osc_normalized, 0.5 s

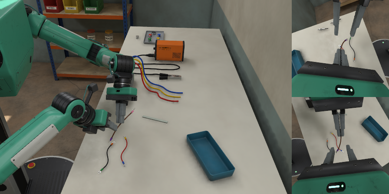R 471 -295 181, 47 41 -78, 86 -42 29, 40. L 514 -240 167, -11 -60 -80, -81 52 -28, 2. Camera 529 -988 780, 9 82 -57, 99 -11 0

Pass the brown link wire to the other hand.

[0.130, 0.133, -0.240, 0.000, 0.000, 0.000, 0.28, 0.000, 0.000, 0.000, 0.000, 0.000, 0.000, 1.00]
